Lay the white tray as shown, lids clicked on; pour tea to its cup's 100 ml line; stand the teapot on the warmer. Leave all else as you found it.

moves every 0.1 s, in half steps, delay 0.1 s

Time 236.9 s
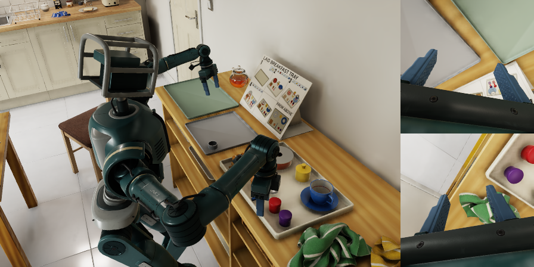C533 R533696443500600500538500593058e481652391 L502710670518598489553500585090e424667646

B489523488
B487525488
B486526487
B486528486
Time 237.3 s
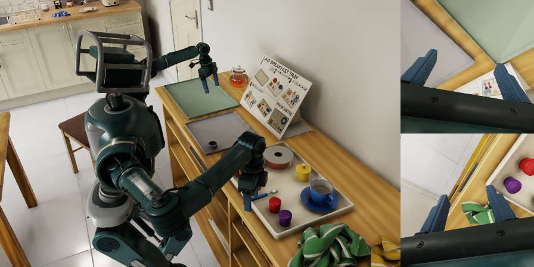C533 R526696448500600500541500591058e471652398 L502710676517598489555500583090e423667654

B486530484
B485531484
B484532483
B483534483
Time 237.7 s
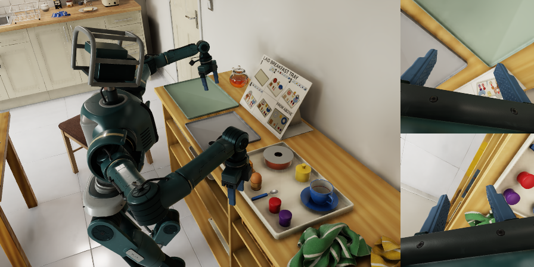C533 R515696455500600500545500589058e458652408 L501710684517598488559500581090e422667665

B482535482
B482536482
B482537481
B482538480
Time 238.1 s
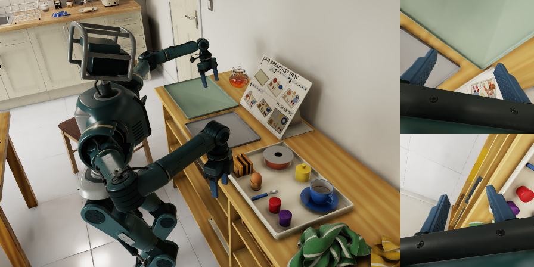C533 R503696464500600500549500587058e443652419 L501710693516598487563500577090e421667679

B481539480
B480540480
B480540479
B480541479
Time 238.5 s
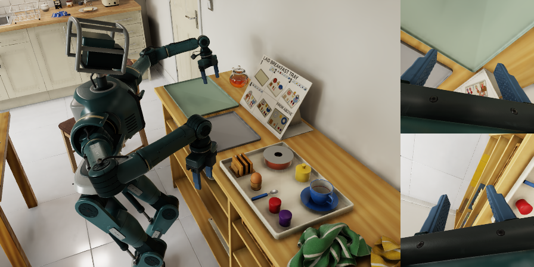C533 R488696475500600500555500583058e428652433 L501710704515598486568500573090e420667694

B480541479
B480541479
B479542478
B479542478
